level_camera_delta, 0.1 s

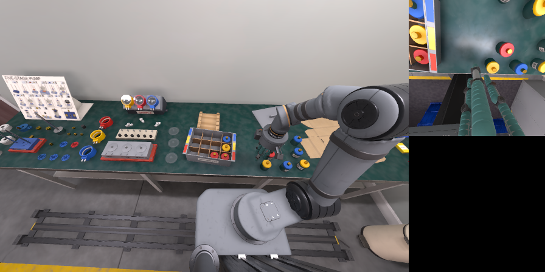R 288 638 330, 0 100 -1, 72 1 70, 36. Base. Head 0 54. Camera 765, 0 81 58, 100 0 0

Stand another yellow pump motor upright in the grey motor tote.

R541504493500500499500 E499500
